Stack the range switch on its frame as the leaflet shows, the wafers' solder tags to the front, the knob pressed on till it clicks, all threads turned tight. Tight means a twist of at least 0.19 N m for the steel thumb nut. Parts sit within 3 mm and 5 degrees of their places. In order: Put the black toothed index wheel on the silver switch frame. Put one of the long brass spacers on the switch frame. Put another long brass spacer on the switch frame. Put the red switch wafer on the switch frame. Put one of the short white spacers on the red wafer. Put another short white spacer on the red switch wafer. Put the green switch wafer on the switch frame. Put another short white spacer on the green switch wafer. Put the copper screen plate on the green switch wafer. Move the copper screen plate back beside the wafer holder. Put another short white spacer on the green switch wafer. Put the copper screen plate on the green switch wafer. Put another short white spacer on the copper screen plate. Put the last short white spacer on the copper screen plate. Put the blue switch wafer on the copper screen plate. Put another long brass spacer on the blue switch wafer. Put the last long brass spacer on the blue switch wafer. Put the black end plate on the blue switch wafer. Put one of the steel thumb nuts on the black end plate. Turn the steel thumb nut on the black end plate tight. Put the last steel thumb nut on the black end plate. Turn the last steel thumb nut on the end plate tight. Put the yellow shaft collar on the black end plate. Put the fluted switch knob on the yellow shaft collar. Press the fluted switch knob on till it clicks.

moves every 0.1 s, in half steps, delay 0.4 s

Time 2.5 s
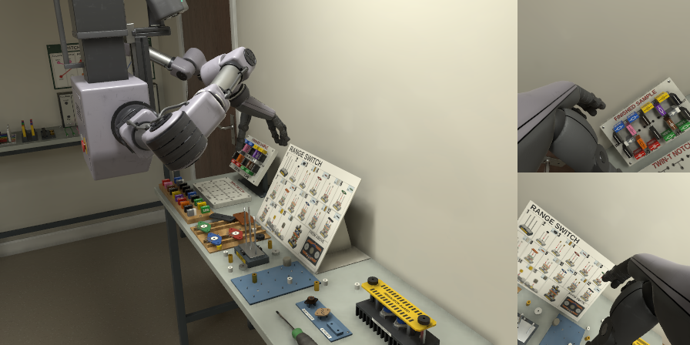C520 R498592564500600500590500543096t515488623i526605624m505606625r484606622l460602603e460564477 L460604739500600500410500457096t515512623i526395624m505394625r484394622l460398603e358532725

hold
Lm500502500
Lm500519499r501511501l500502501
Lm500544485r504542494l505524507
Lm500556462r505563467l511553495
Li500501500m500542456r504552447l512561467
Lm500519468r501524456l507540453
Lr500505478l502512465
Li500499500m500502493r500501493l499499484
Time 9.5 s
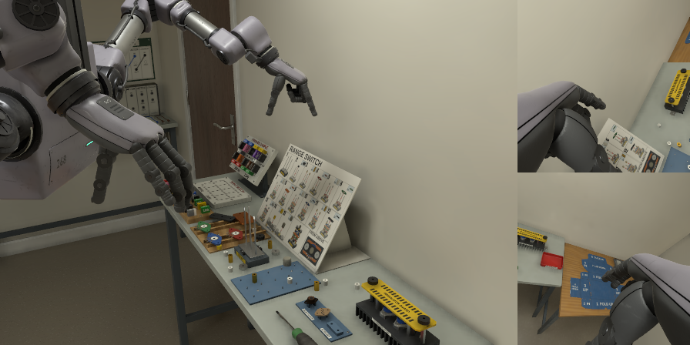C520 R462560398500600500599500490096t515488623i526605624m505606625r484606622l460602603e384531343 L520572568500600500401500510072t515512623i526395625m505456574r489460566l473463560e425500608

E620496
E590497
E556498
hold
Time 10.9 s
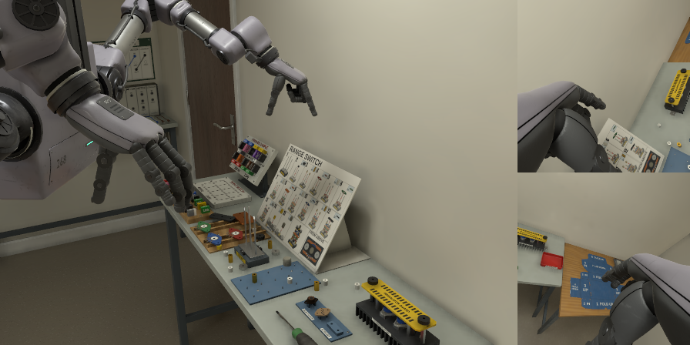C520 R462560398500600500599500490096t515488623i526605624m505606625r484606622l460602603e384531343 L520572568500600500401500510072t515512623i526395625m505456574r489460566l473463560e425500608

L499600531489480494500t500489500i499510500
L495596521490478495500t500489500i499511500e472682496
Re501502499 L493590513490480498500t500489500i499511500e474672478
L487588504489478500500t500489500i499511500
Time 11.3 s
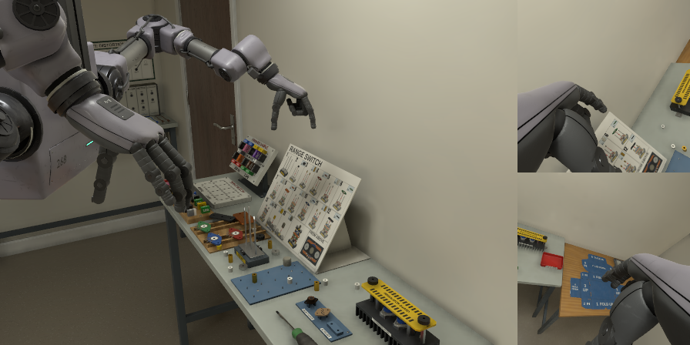C520 R462560398500600500599500490096t515488623i526605624m505606625r484606622l460602603e384531343 L522585575505600493400505503060t515505624i525403626m505456574r489460566l473463560e423528621

L483594497490476501500t500489500i499510500
L475600488490474504500t501485499i499514498m500500499r500500498l500500499
L471602478489472505500t500503500i500501500m500501500r500500499l500499500
L471586478490474507500t500504500i500500501m500501500
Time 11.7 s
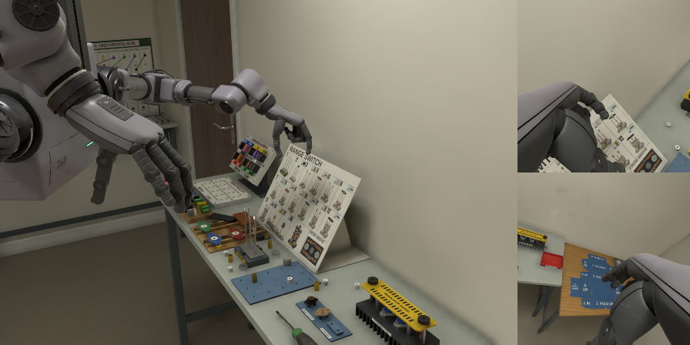C520 R462560398500600500599500490096t515488623i526605624m505606625r484606622l460602603e383530343 L521603579509599486401508490043t515493624i524415626m505456574r489460566l473463560e418567621

L475570477491480508500t499503501i500497501m500500501r500500501
L484542483496488507500t501483497i499516496m500500499r500499500l500500499
L493516493t500496500i500500499m500499500r500500501l500501500
hold
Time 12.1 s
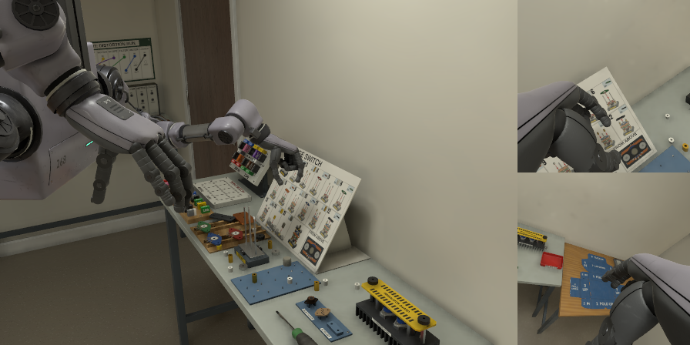C520 R462560398500600500599500490096t515488623i526605624m505606625r484606622l460602603e383531343 L517625577511597479405504469020t516478624i523430625m505456574r489460565l473463559e412598607

L500500500500500500500i501491502
hold
L500500500
L497504508
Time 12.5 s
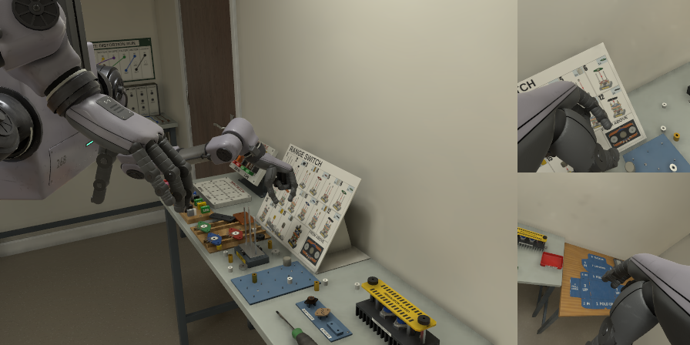C520 R462560398500600500599500490096t515488623i526605624m505606625r484606622l460602603e383531343 L513635573509597476409498460012t516474623i522436624m505457574r489460566l473462559e408611596

L490516518500498500500
L479532533501494501500
L470548547501492501500
L464558561501492501500
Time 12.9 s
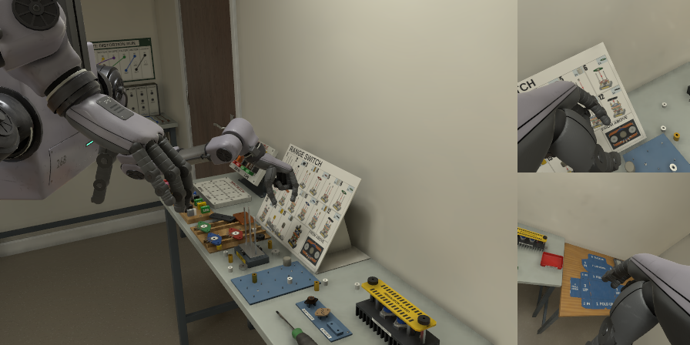C520 R462560398500600500599500490096t515488623i526605624m505606625r484606622l460602603e383531343 L513635573509597476409498460023t515480624i523427626m505456574r489460566l473463560e408611595

L461564570500490500500
L462564571501490499500
L464566575501490499500
L465564577501490499500
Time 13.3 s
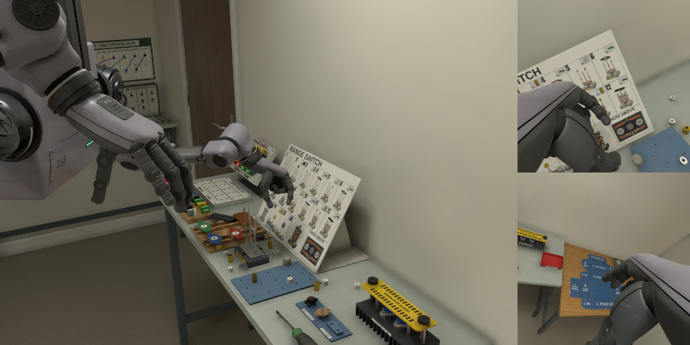C520 R462560398500600500599500490096t515488623i526605624m505606625r484606622l460602603e384531343 L510640578509597477410498457023t515480624i523427626m505456574r489460566l473463560e403604602

L467562578500488497500
L467558575500490497500
L468556574499492499500
L473546567497492500500
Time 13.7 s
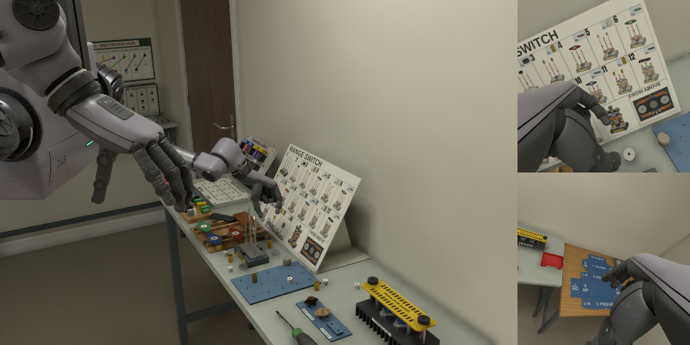C520 R462560398500600500599500490096t515488623i526605624m505606625r484606622l460602603e384531343 L501655595510597478413498450024t515480624i523427626m505456574r489460566l473463560e395592611

L480532549
L488518531
L494508511
hold
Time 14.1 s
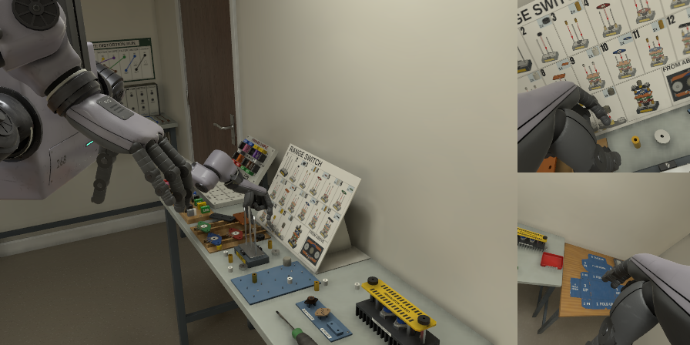C520 R462560398500600500599500490096t515488623i526605624m505606625r484606622l460602603e384531343 L494668611513597479417499444024t515480624i523427626m505456574r489460566l473463560e391589612

hold
hold
L503506503
L503514506500498500500
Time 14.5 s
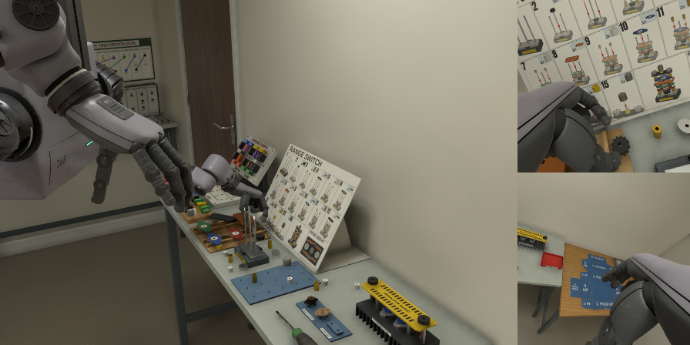C520 R462560398500600500599500490096t515488623i526605624m505606625r484606622l460602603e384531343 L491673619514597478418498443024t515480624i523427626m505456574r489460566l473463560e391589612

L504520507
L503518506
L501510504
L500504503
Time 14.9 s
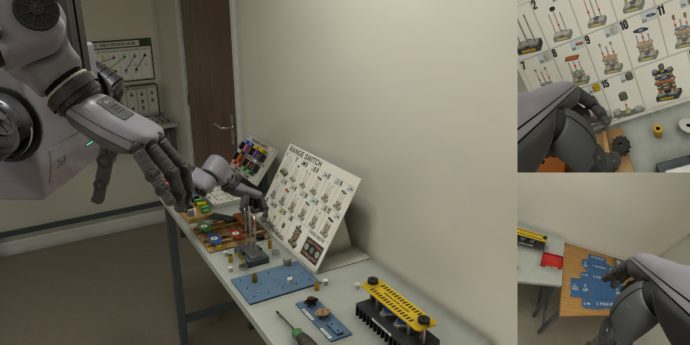C520 R462560398500600500599500490096t515488623i526605624m505606625r484606622l460602603e383531343 L491674619514597478418499442024t515480624i523427626m505456574r489460566l473463560e391590612

hold
hold
L503512497
L506524495
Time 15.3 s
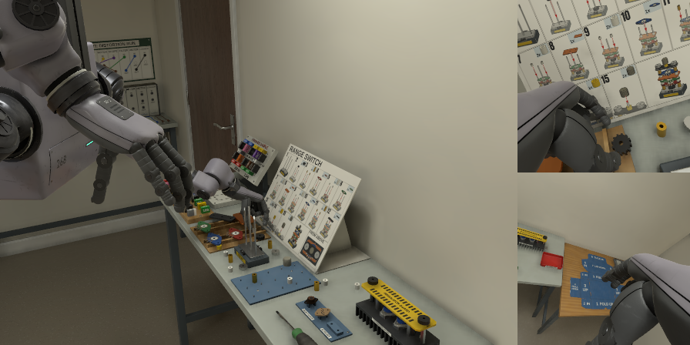C520 R462560398500600500599500490096t515488623i526605624m505606625r484606622l460602603e383531343 L492677620514597478419498442024t515480624i523427626m505456574r489460566l473463560e391595609

L506532492
L506532492
L504528493501500501500
L504520496
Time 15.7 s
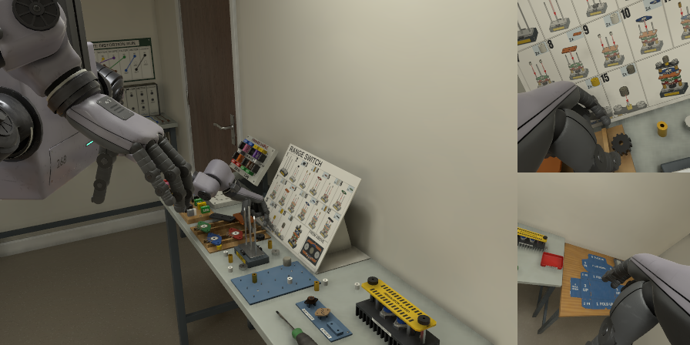C520 R462560399500600500599500490096t515488623i526605624m505606625r484606622l460602603e383531343 L492678620514597478419499442024t515480624i523427626m505456574r489460566l473463560e391596608

L503510497
hold
Lt500495500i500504500
Lt500494500i500506500
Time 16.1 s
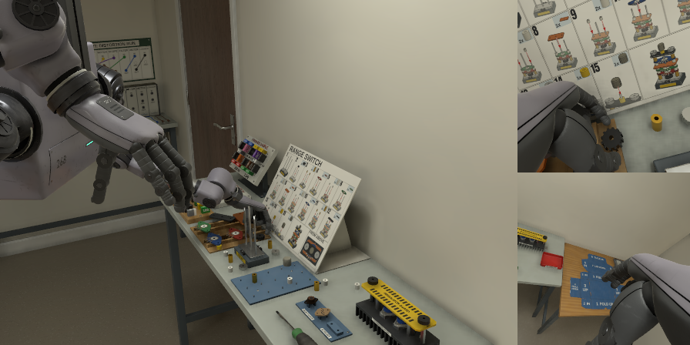C520 R462560398500600500599500490096t515488623i526605624m505606625r484606622l460602603e383531343 L493685618513597478419498442024t515480624i523427626m505456574r489460566l473463560e393604601

hold
L500504500i499506500
Lt500494500i499506500
Li499506500
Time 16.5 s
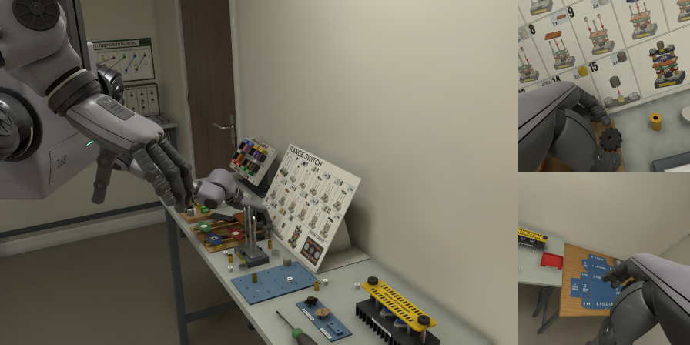C520 R462560399500600500599500490096t515488623i526605624m505606625r484606622l460602603e384531343 L494685618513597478419498442023t515480624i523429626m505456574r489460566l473463560e393605600

Lt500497499i500502499
Lt501492498i500505498m500500499r500500498l500500499
Lt501490498i500507498m500500497r500500497l500500497
hold
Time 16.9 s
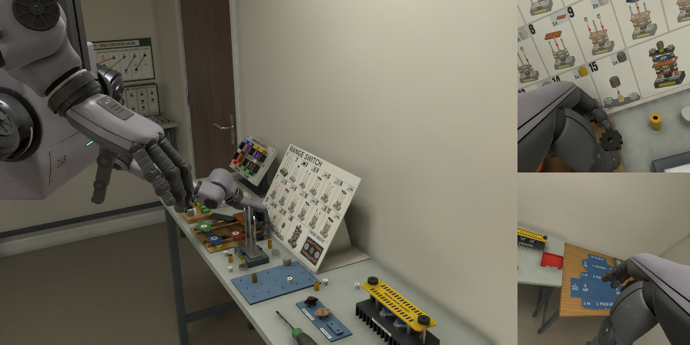C520 R462560399500600500599500490096t515488623i526605624m505606625r484606622l460602603e384531343 L494685618513597478419498442019t515479625i522435626m505456574r489460566l473463560e393605601

Lm500500497r500500497
Lm500500497r500500497l500500498
Lm500500497l500500498
Lm500500497r500500497l500500498
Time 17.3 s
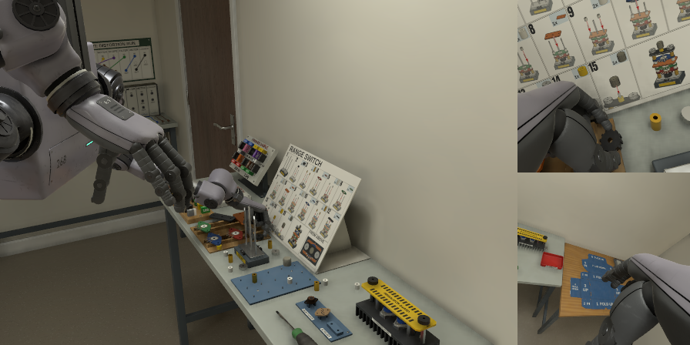C520 R462560398500600500599500490096t515488623i526605624m505606625r484606622l460602603e384531343 L493685618513597478419498442018t515479624i522437625m505456572r489460564l473463558e393605601

hold
L500496500m500500497r500499498l500499498
L500482500
L502460496500496500500i500505498m500500497r500499499
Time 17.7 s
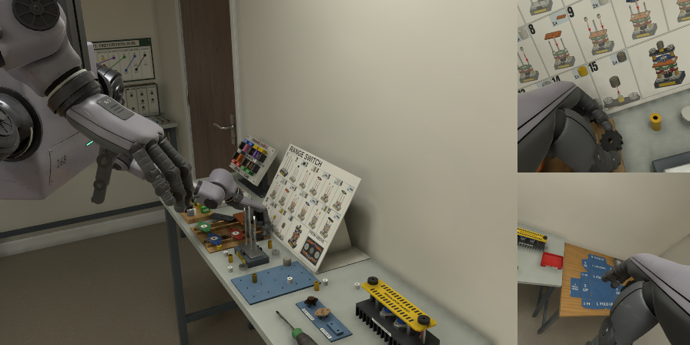C520 R462560398500600500599500490096t515488623i526605624m505606625r484606622l460602603e384531343 L494685618513597478419498442018t515479625i522437626m505456569r489460561l473463555e393605601

L502442487501488501500t501494499i500504499m500500499r500499500l500499500
L502428476503480503500m500500501
L504426466504472504500t500495499m500500503r500500501l500500501
L505426462503466506500t500494499i499507498l500500501
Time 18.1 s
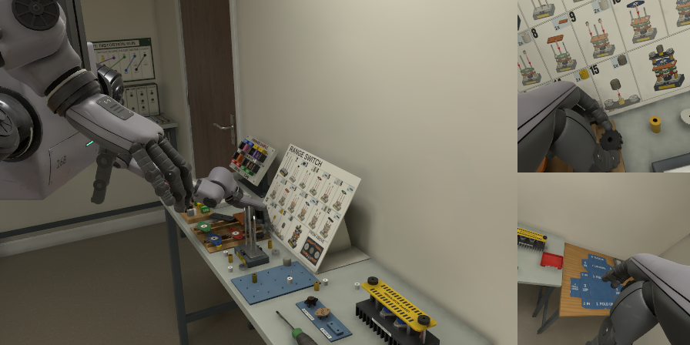C520 R462560398500600500599500490096t515488623i526605624m505606625r484606622l460602603e383531343 L494683618513597479419498442017t515478624i522436626m505456566r488459559l473462553e393604602

L504428458503464506500m500500501
L501428458503466506500t501493499i499508498m500500499
L499426455500466506500t502492499m500500498r500499499l500499499
L494424453498464504500i499508498
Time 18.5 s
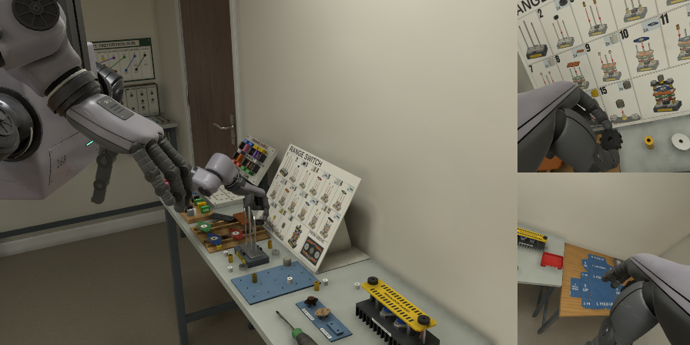C520 R462560398500600500599500490096t515488623i526605624m505606625r484606622l460602603e383531343 L494668613514598483430498429017t515477624i522435626m505456567r488459559l473461554e391595609

L487426449500466500500m500500498r500499498l500499498
L476440443500468497500
L466466441499470493500
L468490448497476491500
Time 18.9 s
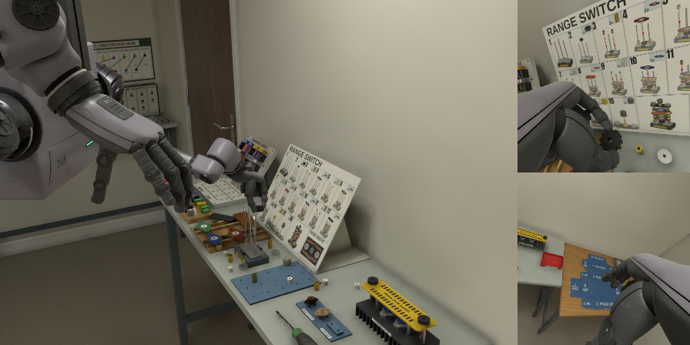C520 R462560398500600500599500490096t515488623i526605624m505606625r484606622l460602603e383531343 L494652604515598488451497413016t514477624i522436626m505456566r488458559l473461554e394594610

L473504457499482493500
L484508474500490497500
hold
Lt501493499i499507498
